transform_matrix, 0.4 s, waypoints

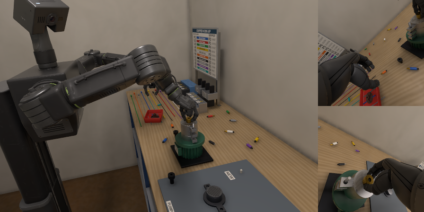R 562 -4 189, 1 0 -100, 84 -54 0, 20, tips 12 22 104, 20 56 104, 5 55 104, -9 36 47, -18 35 42. L 452 272 240, 0 0 -100, -100 0 0, 32, tips 12 -17 104, 20 -61 105, 5 -62 105, -8 -34 56, -18 -33 50. Base. Camera 285 -818 604, 17 91 -37, 97 -22 -9
right matrix: 0.538 0.843 0.006 0.562 0.843 -0.538 0.004 -0.004 0.006 0.003 -1.000 0.189; gripper: 0.020; thumb: 0.012 0.022 0.104; index: 0.020 0.056 0.104; middle: 0.005 0.055 0.104; ring: -0.009 0.036 0.047; little: -0.018 0.035 0.042
left matrix: 0.005 -1.000 -0.001 0.452 -1.000 -0.005 -0.001 0.272 0.001 0.001 -1.000 0.240; gripper: 0.032; thumb: 0.012 -0.017 0.104; index: 0.020 -0.061 0.105; middle: 0.005 -0.062 0.105; ring: -0.008 -0.034 0.056; little: -0.018 -0.033 0.050
base: 0.000 0.000 0.000

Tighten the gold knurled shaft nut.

right matrix: 0.342 0.940 -0.004 0.563 0.940 -0.342 0.005 -0.004 0.003 -0.006 -1.000 0.189; gripper: 0.018; index: 0.020 0.057 0.104; middle: 0.005 0.056 0.104; ring: -0.009 0.036 0.046
left matrix: 0.005 -1.000 -0.001 0.452 -1.000 -0.005 -0.001 0.273 0.001 0.001 -1.000 0.240; thumb: 0.013 -0.017 0.104; little: -0.018 -0.033 0.049
